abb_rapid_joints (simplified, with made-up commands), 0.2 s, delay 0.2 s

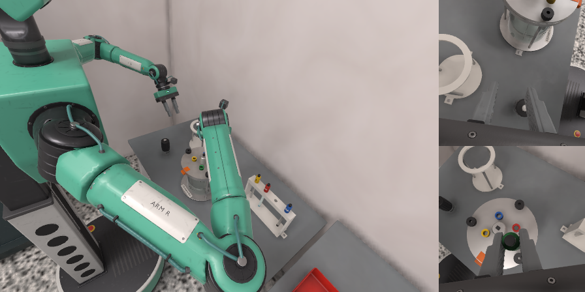R joints 69 63 -68 133 -107 64 20, 502 -177 373, 39 44 -81, 75 -66 0, 20. L joints 65 64 -79 123 -92 54 -25, 487 183 274, 12 -55 -82, -98 -21 -1, 36. Torso joints 735. Base. Camera 132 -666 895, 47 57 -67, 83 -54 12
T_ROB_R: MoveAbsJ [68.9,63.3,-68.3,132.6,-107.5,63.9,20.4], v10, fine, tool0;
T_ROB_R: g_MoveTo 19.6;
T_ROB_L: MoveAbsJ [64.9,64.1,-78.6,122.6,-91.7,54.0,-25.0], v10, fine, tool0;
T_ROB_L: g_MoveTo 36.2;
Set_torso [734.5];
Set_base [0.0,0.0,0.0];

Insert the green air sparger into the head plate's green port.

T_ROB_R: MoveAbsJ [67.5,59.1,-70.3,136.9,-114.7,65.9,28.8], v100, fine, tool0;
T_ROB_R: g_MoveTo 9.8;
T_ROB_L: MoveAbsJ [64.9,64.1,-78.6,122.6,-91.7,53.9,-25.0], v10, fine, tool0;
